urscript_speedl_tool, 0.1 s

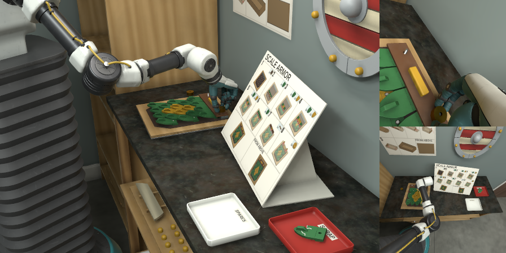R 76 699 1557, 0 100 0, 66 0 75, 20, tips 16 28 124, 24 63 125, 6 64 125, -10 41 63, -21 40 57. Base. Camera 748, -2 44 90, 100 4 0

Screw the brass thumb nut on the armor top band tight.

speedl(in_tool([0.012, -0.003, -0.002, 0.01, 0.02, 1.42]), a=5)
rq_move(241)
set_thumb([0.000, 0.000, 0.000])
set_index([0.000, 0.000, 0.000])
set_middle([0.000, 0.000, 0.000])
set_ring([0.000, 0.000, 0.000])
set_little([0.000, 0.000, 0.000])
set_base([0.000, 0.000, 0.00])
